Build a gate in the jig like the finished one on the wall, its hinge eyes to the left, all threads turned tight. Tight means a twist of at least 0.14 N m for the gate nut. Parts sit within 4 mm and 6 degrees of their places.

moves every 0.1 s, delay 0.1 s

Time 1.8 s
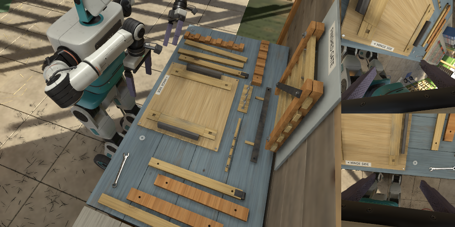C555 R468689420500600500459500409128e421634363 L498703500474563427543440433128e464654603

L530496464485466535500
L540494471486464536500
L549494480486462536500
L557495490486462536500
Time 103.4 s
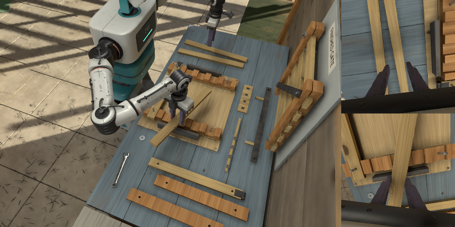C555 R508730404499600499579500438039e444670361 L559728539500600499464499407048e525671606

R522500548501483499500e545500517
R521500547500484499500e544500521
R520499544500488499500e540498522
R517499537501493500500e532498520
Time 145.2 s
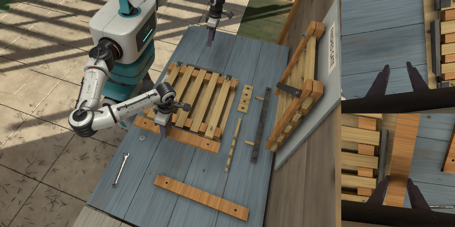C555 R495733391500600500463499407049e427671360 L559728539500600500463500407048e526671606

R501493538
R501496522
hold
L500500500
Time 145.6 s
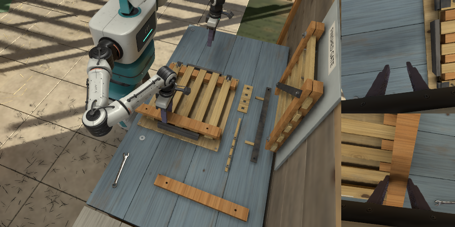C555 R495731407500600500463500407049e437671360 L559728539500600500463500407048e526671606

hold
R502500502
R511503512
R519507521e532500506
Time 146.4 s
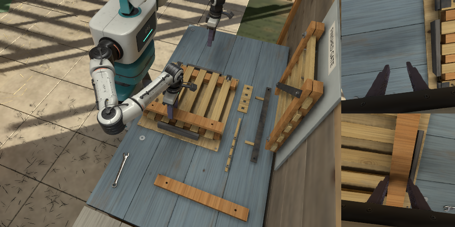C555 R502734415499600500463500407049e449672363 L559728539500600500463500407048e526671606

hold
hold
R500500500
R500501499
R500502499
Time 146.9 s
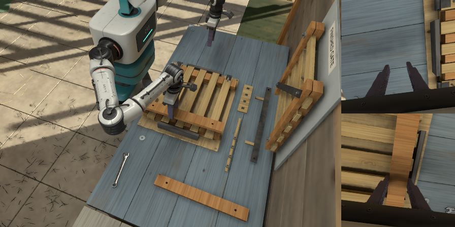C555 R503735416500600500464500407049e449673363 L559728539500600500463500407048e526671606

R500503500
R500505500
R500505500
R500505500
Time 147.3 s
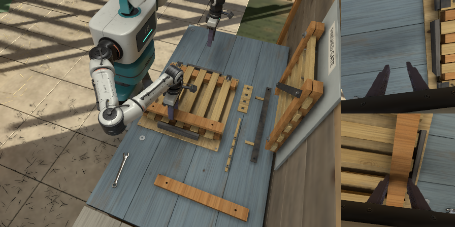C555 R503737415500600500464500407049e449673363 L559728539500600500463500407048e526671606

R500505500
R501504501
R501502501
R501501501
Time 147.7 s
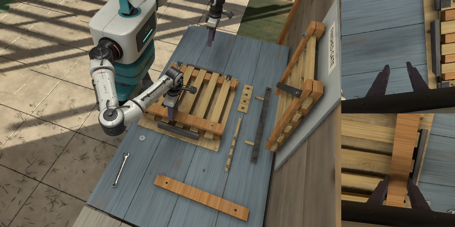C555 R503739416500600500464500407049e449674363 L559728539500600500463500407048e526671606

R500500501
R499500500
R498501498
R499501498
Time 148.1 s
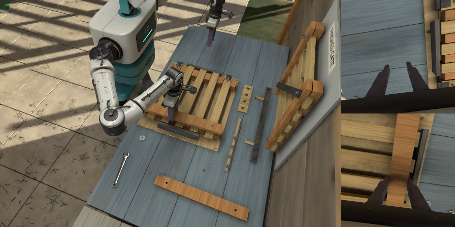C555 R503740416500600500464500407049e449674363 L559728539500600500463500407048e526671606

R501500498
R501500499
R501501501
R501502502
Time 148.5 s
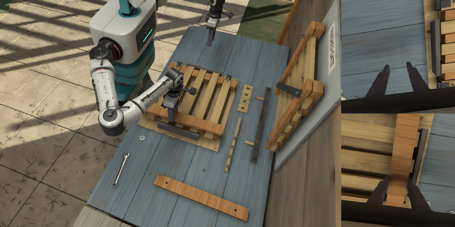C555 R503740415500600501464500407049e449675363 L559728539500600500463500407048e526671606

R500502501
R499503500
R499505499
R500505500
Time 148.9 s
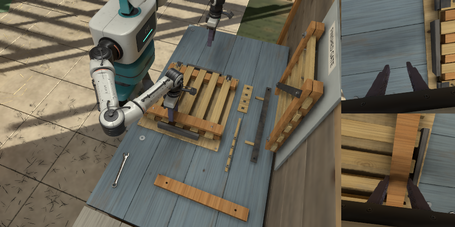C555 R503742416500600500464500407049e449675363 L559728539500600500463500407048e526671606

R500505500
R500503500
R500502500
hold
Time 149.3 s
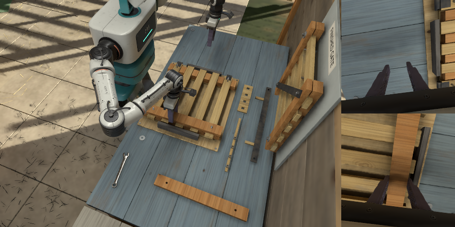C555 R503743415500600500464500407049e449676363 L559728539500600500463500407048e526671606

hold
R500500500
hold
hold
hold
R500500500500500500510
R500500500500500500509
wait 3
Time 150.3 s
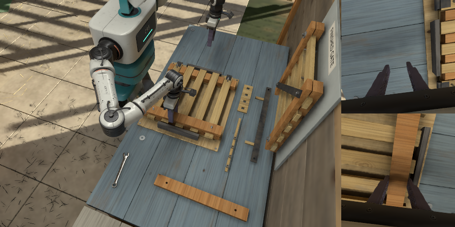C555 R503743415500600500464500407058e449676363 L559728539500600500463500407048e526671606

hold
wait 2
R500491500
R500482497
R501479484
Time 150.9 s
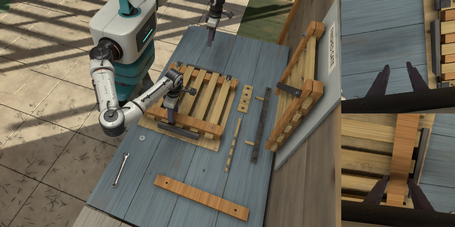C555 R503740415500600500464500407058e449675363 L559728539500600500463500407048e526671606

R502481468
R503488457
R504495452500501500500
R504498449
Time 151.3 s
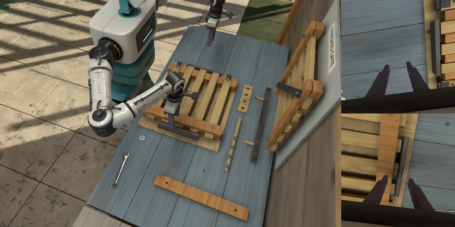C555 R504734400500600501464501407058e441672361 L559728539500600500463500407048e526671606

R503499449
R503498449
R504498449
R504498449e493496499
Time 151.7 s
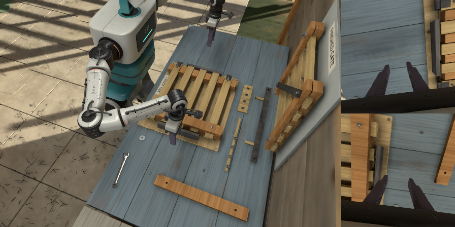C555 R505733377500600501463501407058e433672360 L559728539500600500463500407048e526671606

R504498450
R504498450
R504498449
R504498449499501500500
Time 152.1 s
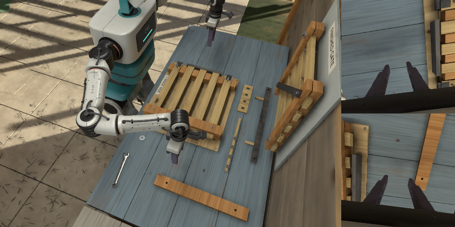C555 R507732355500600501463501407058e432671360 L559728539500600500463500407048e526671606

R504498450
R504498455
R503498462
R502499478
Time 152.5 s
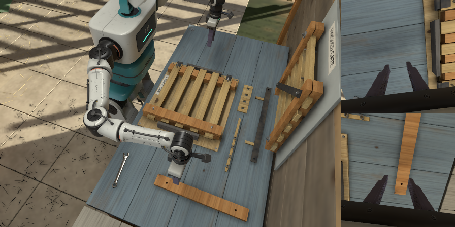C555 R508731334500600502462501407058e438671360 L559728539500600500463500407048e526671606

hold
hold
R501500500
hold
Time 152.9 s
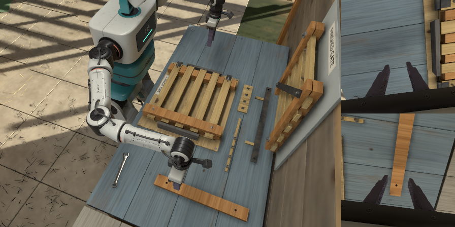C555 R509731330500600501462500407058e441671361 L559728539500600500463500407048e526671606

R501501500499500500506
R504504499
R507508497
R510512496
R513516495e516500503
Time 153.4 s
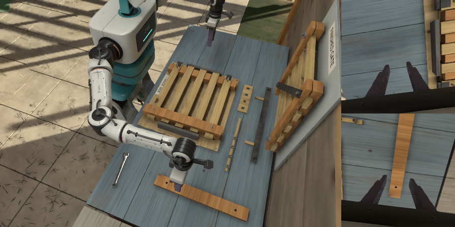C555 R510733330500600500462500407064e442672361 L559728539500600500463500407048e526671606

R518525493e523503506
R521531491e529510509
R516535493
R508532496499500499500
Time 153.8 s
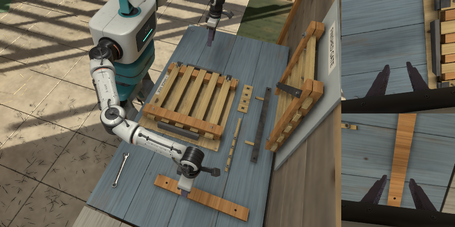C555 R518743327500600500462500407064e453674364 L559728539500600500463500407048e526671606

R503525498
R501518499
R501510500
hold
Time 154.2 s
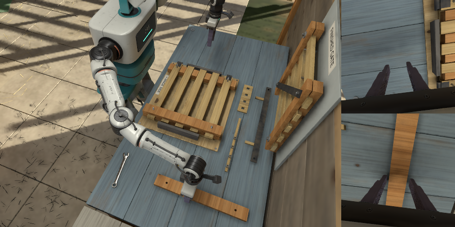C555 R520755326500600500462500407064e457679366 L559728539500600500463500407048e526671606

hold
R500500500500500500474
R500500500
hold
hold
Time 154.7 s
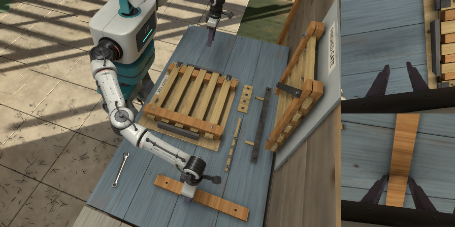C555 R520756326500600499462500407064e457680366 L559728539500600500463500407048e526671606

hold
hold
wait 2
R500490501
R500478501
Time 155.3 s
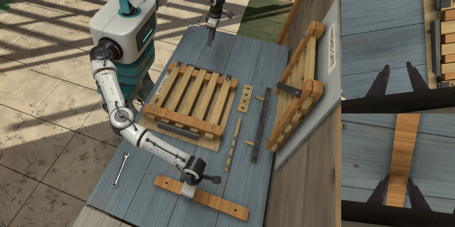C555 R520756326500600499462500407049e457680366 L559728539500600500463500407048e526671606

R500465505500501500500
R500458510500502500500
R500458521500504500500
R500464532500505500500
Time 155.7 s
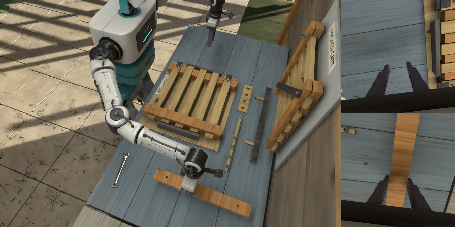C555 R520742328500600499461499408049e454674364 L559728539500600500463500407048e526671606

R500476541500505500500e484490494
R501487548501504500500
R500494551501504500500
R500498552501505500500
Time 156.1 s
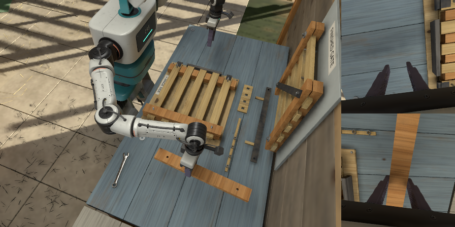C555 R520731345500600498454498411049e447670362 L559728539500600500463500407048e526671606

R501500552502505500500
R501501552502505500500
R501501552501505500500e505499501
R501500552501504500500e508498502
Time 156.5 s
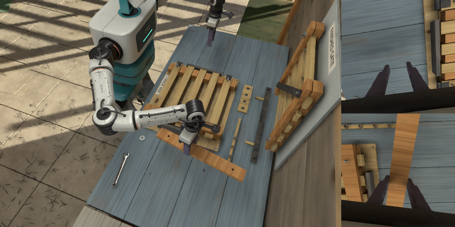C555 R520730368500600499447499415049e446671362 L559728539500600500463500407048e526671606

R501500552501504500500e512499503
R501501551501505500500
R501500551500505500500
R501500551500504500500
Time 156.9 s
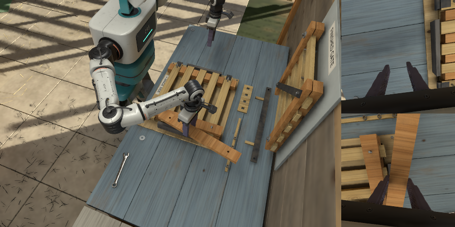C555 R521731391500600499441499419049e451671363 L559728539500600500463500407048e526671606

R501499551501504500500
R500499551501505500500
R500500551501505500500
R501500551500505500500e531497517
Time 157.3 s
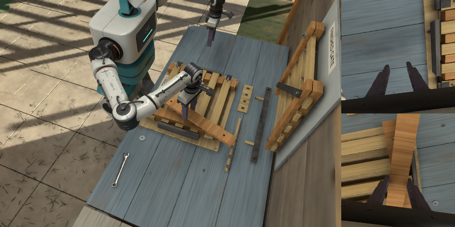C555 R521731414500600499435499424049e462672368 L559728539500600500463500407048e526671606

R501500551500505499500
R501499549500504499500
R501499545501503500500
R501500538
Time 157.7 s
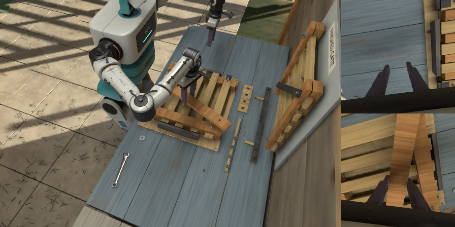C555 R521731436500600498430499429049e477671377 L559728539500600500463500407048e526672606

R500500522
hold
hold
hold
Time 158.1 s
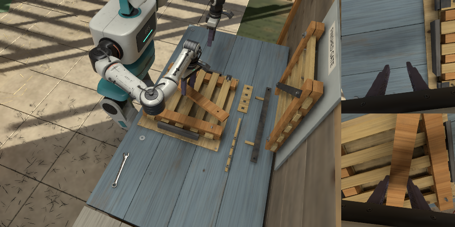C555 R521731447500600499429499430049e483671383 L559728539500600500463500407048e526672606

B500500501
B499500509
B497500523
R500499501 B494500539
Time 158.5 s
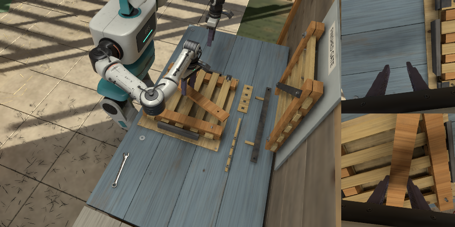C555 R521731447500600500429500429049e484671383 L559728540500600500464500407048e524672607

R500499502 L499500502499499499500 B492500552
B491499561
L499500501500500500500 B490499566
R500500500 B490499567
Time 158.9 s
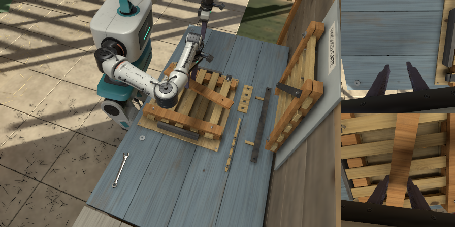C555 R525731462500600499441500419049e498671393 L548728559501600499480499402048e503672620

B490500563
B492500556
R500499499500500499500 B494500545
L501500499 B496500531
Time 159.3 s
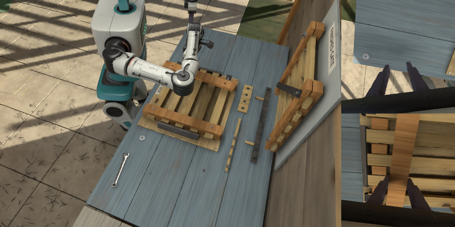C555 R526731481500600499458499409049e513672408 L529728581501600499499499400048e474672631

B498500515
L501500499
R501500499
hold
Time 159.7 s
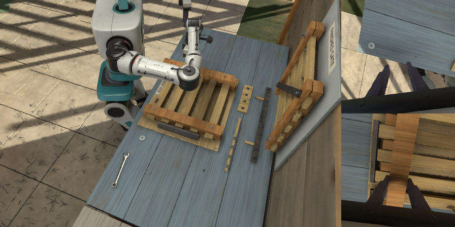C555 R526731486501600499464500407049e517671412 L523728586501600499505499400048e465672634

hold
R510503512
R520506523
R519510521
